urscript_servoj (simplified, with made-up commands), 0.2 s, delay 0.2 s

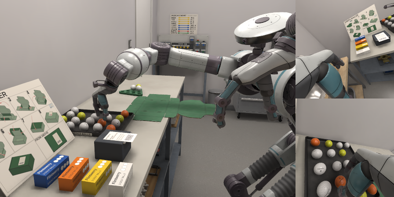R joints 138 26 -103 85 69 -103 119, 872 -138 68, 0 0 -100, 44 -90 0, 30, tips 21 24 153, 22 93 155, 8 54 92. L joints 34 80 47 121 87 -100 24, 518 521 277, 0 0 -100, -100 0 0, 119, tips 21 14 152, 30 -130 154, 6 -130 154. Torso joints 290. Base. Camera 862 1070 494, -17 -95 -28, -98 18 1
right: servoj([2.4024, 0.4606, -1.7905, 1.4890, 1.2073, -1.7952, 2.0798])
right: rq_move(192)
right: set_thumb([0.021, 0.024, 0.153])
right: set_index([0.022, 0.093, 0.155])
right: set_middle([0.008, 0.054, 0.092])
left: servoj([0.5924, 1.3998, 0.8142, 2.1128, 1.5233, -1.7510, 0.4214])
left: rq_move(0)
left: set_thumb([0.021, 0.014, 0.152])
left: set_index([0.030, -0.130, 0.154])
left: set_middle([0.006, -0.130, 0.154])
set_torso([0.290])
set_base([0.000, 0.000, 0.0000])

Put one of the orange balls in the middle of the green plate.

right: servoj([2.3641, 0.4652, -1.7918, 1.4964, 1.1826, -1.7741, 2.1008])
right: rq_move(219)
right: set_thumb([0.021, 0.033, 0.153])
right: set_index([0.023, 0.083, 0.155])
left: servoj([0.5930, 1.3985, 0.8156, 2.1131, 1.5234, -1.7526, 0.4209])
